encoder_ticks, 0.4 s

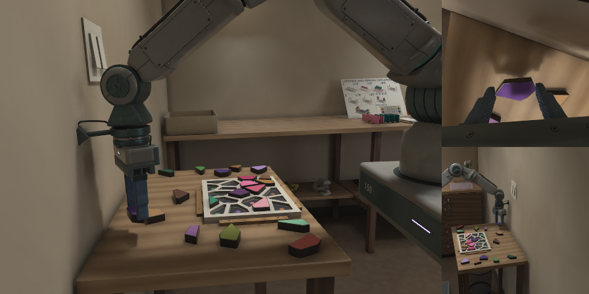R joints -17 49 -19 82 18 53 -36, 658 55 61, 0 1 -100, 48 -88 -1, 58. Torso joints 496. Base. Camera 494 641 288, 1 -98 -20, -100 0 -3
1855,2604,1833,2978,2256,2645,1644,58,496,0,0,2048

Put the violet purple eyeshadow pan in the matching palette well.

1801,2564,1717,3099,2359,2616,1957,52,495,0,0,2048
